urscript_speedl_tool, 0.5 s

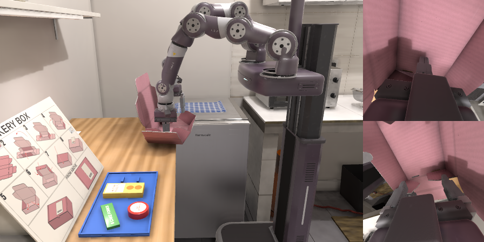R -47 392 1326, 7 100 -3, -95 8 29, 91. L -73 463 1164, 0 100 0, 100 0 -5, 0. Base. Camera 1378, 0 32 95, 100 1 0

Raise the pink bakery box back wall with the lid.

speedl(in_tool([-0.020, -0.007, -0.006, 0.15, -0.07, -0.36]), a=5) # right
rq_move(4) # right
speedl(in_tool([0.000, -0.001, 0.000, 0.00, 0.00, 0.00]), a=5) # left
rq_move(241) # left
set_base([0.000, 0.000, 0.000])
